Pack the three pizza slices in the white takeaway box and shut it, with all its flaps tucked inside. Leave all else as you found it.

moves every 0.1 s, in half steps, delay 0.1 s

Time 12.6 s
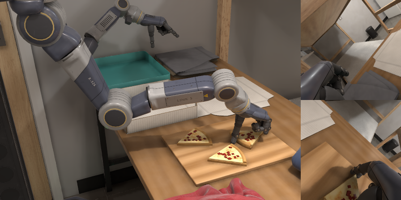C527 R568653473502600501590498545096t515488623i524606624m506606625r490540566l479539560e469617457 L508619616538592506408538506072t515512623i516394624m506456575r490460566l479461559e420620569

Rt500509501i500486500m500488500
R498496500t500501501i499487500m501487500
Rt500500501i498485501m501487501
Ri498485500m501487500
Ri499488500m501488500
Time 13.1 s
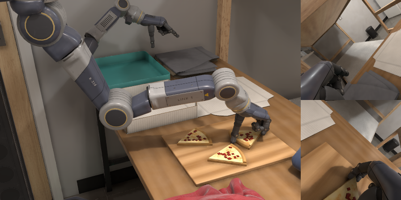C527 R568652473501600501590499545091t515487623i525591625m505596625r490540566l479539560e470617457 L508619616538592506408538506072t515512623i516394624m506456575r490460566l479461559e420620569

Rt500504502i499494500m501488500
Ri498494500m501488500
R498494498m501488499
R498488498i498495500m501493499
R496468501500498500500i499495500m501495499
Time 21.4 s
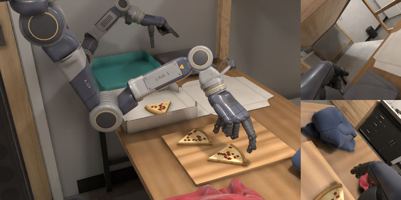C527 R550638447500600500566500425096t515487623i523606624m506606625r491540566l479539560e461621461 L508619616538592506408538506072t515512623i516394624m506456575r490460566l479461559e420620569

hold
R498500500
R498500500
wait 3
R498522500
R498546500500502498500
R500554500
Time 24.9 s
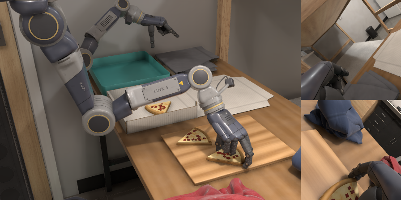C527 R550652448501600500565499424080t515501624i524593626m506599625r490540561l479540555e456623460 L508619616538592506408538506072t515512623i516394624m506456575r490460566l479461559e420620569

R479428517500486500500t500506500i499497500m500496500
R468424532500482500500
R452440550500480500500
R437466566500480500500
R429486574500480500500
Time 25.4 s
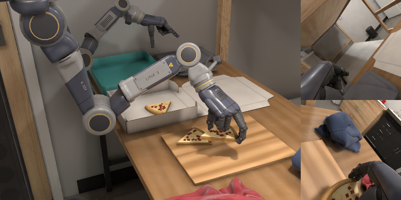C527 R543635455501600500575499434078t515502624i524592625m506598625r490541559l479541554e455623460 L508619616538592506408538506072t515512623i516394624m506456575r490460566l479461559e420620569

R425496577500480500500
R425502577500480502500
R425502577500480502500
R425502577500480500500
R427502576500482500500
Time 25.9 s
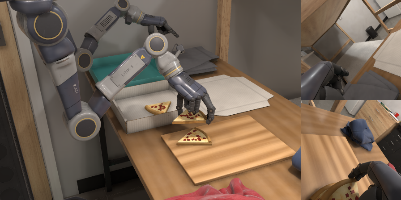C527 R523633476501600499586498449077t515502624i524592625m506597625r490541559l479541554e442626457 L508619616538592506408538506072t515512623i516394624m506456575r490460566l479461559e420620569

R427502576500482502500
R427500576500480502500
R427500576500480502500t499507500i500496500m501496500
R427502574500480502500
R428508572500482502500
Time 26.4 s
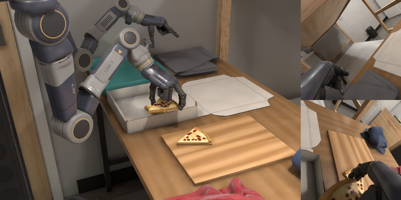C527 R503634497501600499594498466077t515503624i524592625m506597625r490541559l479541554e437627455 L508619616538592506408538506072t515512623i516394624m506456575r490460566l479461559e420620569

R435520566502484500500
R452542550502488500500
R468560530500492502500
R483566514
R493562506
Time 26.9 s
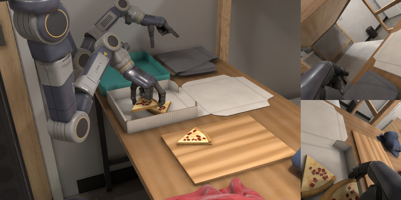C527 R488643512501600499598499478075t514504624i524591625m506596625r490541559l479541554e435627453 L508619616538592506408538506072t515512623i516394624m506456575r490460566l479461559e420620569

R498548500
R500534498t501506501i499496501
R500518498
hold
hold
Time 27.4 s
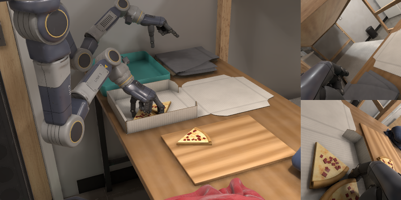C527 R488654513501600499598499479075t514504624i524591625m506596625r490541559l479541554e432627449 L508619616538592506408538506072t515512623i516394624m506456575r490460566l479461559e420620569

hold
Rt501503500i499498500m500499500
Rt500499500i500501500m500501500
Rt500498500i500502500m500502500
Rt500497500i500503500m500503500
Rt500496500i500504500m500504500
Rt500491500i500507500m500507500r500500502l500499501
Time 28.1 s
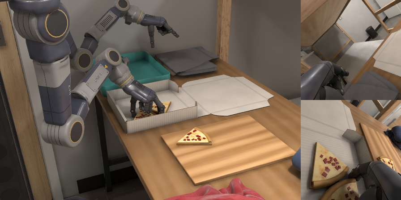C527 R488655513501600500598499479079t514502625i524593626m506598625r490541559l479541554e432627449 L508619616538592506408538506072t515512623i516394624m506456575r490460566l479461559e420620569

Ri500507500m500505500r500499504
Rm500501500r500499505l500500503
Rt501498500m500498500l500500503
hold
Rr500500502l500500502
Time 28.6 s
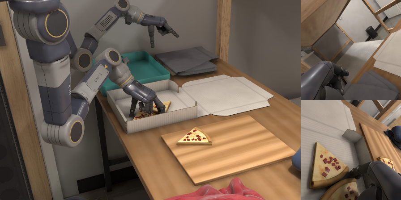C527 R488654513501600500598499479095t514493624i524601626m506603625r490540564l478540556e432627449 L508619616538592506408538506072t515512623i516394624m506456575r490460566l479461559e420620569

hold
Rl500500501
Rl501499501
Rl501499501
R500486498500502500500
R501458496500504500500
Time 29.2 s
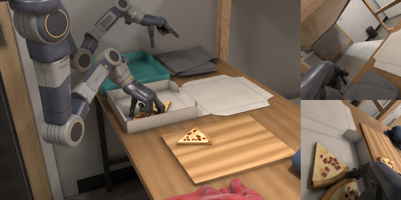C527 R488654513501600500598499479095t515492624i524601626m506602625r490540566l479540559e432627449 L508619616538592506408538506072t515512623i516394624m506456575r490460566l479461559e420620569

R508432490500506500500
R519416477500512500500
R538424459500516500500t500499500i500502500m500501500
R558452439500520500500
R569480427500522500500t500498499i500502499m500502500
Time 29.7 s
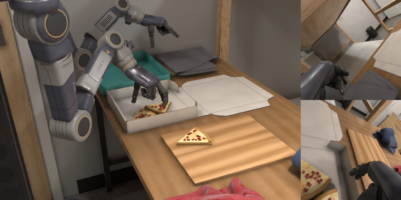C527 R492638508501600500595499470095t515492624i524602626m506602625r490540566l479539559e437627456 L508619616538592506408538506072t515512623i516394624m506456575r490460566l479461559e420620569

R572498422500520500500t500499500
R574506421500520500500t500499500i500503499m500502500
R574508419500520500500t500499500
R572508422500520498500i500505498m500502500
R573508424500522498500
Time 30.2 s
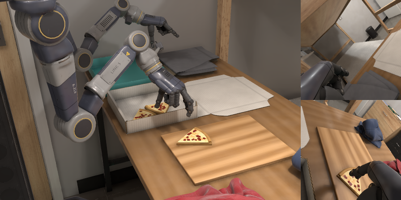C527 R513636488500600500588500452096t515490624i524601626m506604625r490540566l479539559e439627456 L508619616538592506408538506072t515512623i516394624m506456575r490460566l479461559e420620569

R564506432500518500500t500499500i500504499m500502500
R551504445500514500500t500499500m500501500
R531502464500510498500
R511500485
hold
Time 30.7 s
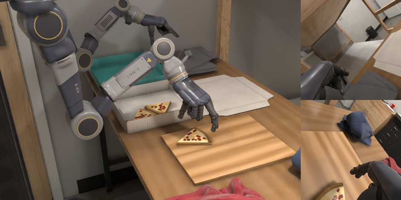C527 R528638472499600500580500440096t515488623i524605624m506606625r490540566l479539559e445626459 L508619616538592506408538506072t515512623i516394624m506456575r490460566l479461559e420620569

R498500500
hold
hold
R498518500
R496542501500500498500
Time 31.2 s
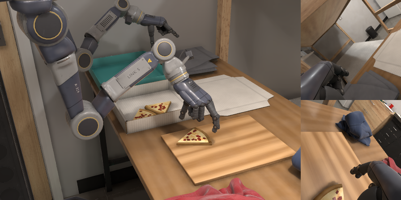C527 R528638472500600500579500439096t515488623i524606624m506606625r490540566l479539559e445626459 L508619616538592506408538506072t515512623i516394624m506456575r490460566l479461559e420620569

R496552501
R498548500
R498540500500502500500
R498534500
R500520498
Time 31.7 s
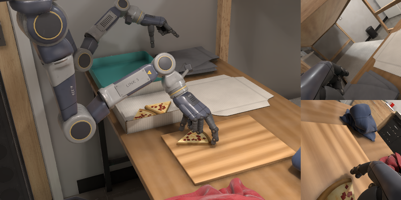C527 R528649472501600499579499439096t515488623i524606624m506606625r490540566l479539559e440627456 L508619616538592506408538506072t515512623i516394624m506456575r490460566l479461559e420620569

R500508498
hold
R498502498
Rt500506501i500495501m500497500
R498498498t500515501i500486501m500489500
R498496498t500515501i500486501m500487500
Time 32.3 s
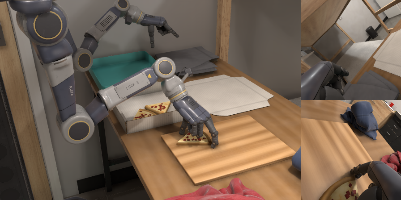C527 R528653472501600499579498439096t515489623i524604625m506606625r490540566l479539559e439627455 L508619616538592506408538506072t515512623i516394624m506456575r490460566l479461559e420620569

R500496498t500513500i500488500m500487500
Rt500502500i499500500m500499500
Rt500506501i499498501m500500501r500500499l500500499
Rt500506501r500500497l500500497
Rt500508500i499495500m501497500
